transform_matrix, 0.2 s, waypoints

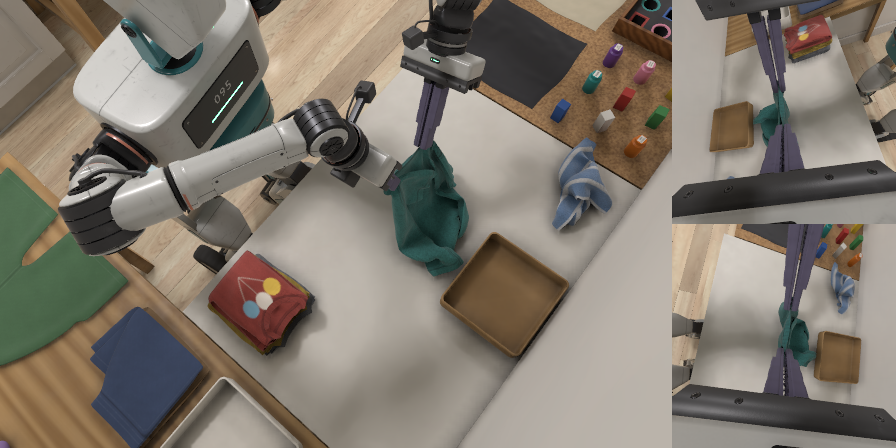R 490 14 205, 24 28 -93, 97 -14 21, 3. L 504 113 207, 11 -55 -83, -97 13 -22, 3. Base. Camera 692 -330 1065, -26 25 -93, 85 52 -10
right matrix: 0.067 0.968 0.242 0.490 0.949 -0.136 0.284 0.014 0.308 0.210 -0.928 0.205; gripper: 0.003
left matrix: -0.225 -0.968 0.113 0.504 -0.826 0.127 -0.550 0.113 0.518 -0.217 -0.828 0.207; gripper: 0.003
base: 0.000 0.000 0.000

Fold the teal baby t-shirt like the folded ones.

right matrix: 0.075 0.973 0.217 0.472 0.949 -0.136 0.284 0.017 0.306 0.185 -0.934 0.185; gripper: 0.000
left matrix: -0.211 -0.973 0.092 0.486 -0.826 0.127 -0.550 0.115 0.523 -0.192 -0.830 0.187; gripper: 0.000
